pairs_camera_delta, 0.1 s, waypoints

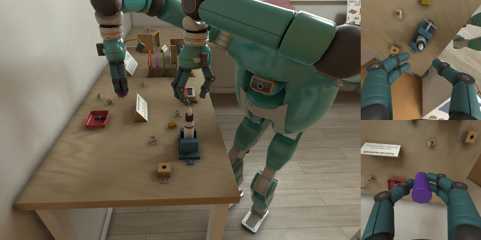R -183 -104 656, 0 82 58, 26 56 -79, 22, tips 0 -20 146, 12 18 146, -12 19 146. L 37 -67 599, 0 82 58, 86 -30 42, 44, tips 0 31 145, 12 -30 146, -12 -29 146. Base. Camera 501, 0 -82 -58

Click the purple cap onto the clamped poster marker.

R: position x=+54 y=+5 z=-14 rotation rx=+0.0 ry=+0.3 rz=+0.2 grip=-14 thumb thumb_x=+0 thumb_y=+11 thumb_z=-4 index index_x=+0 index_y=-9 index_z=-3 middle middle_x=+0 middle_y=-10 middle_z=-3 | L: position x=+36 y=+21 z=-60 rotation rx=+0.1 ry=-10.2 rz=-7.2 grip=+1 thumb thumb_x=+0 thumb_y=+0 thumb_z=+0 index index_x=+0 index_y=-1 index_z=+0 middle middle_x=+0 middle_y=-1 middle_z=+0 | base forward=+0 left=+0 turn_left=+0.0
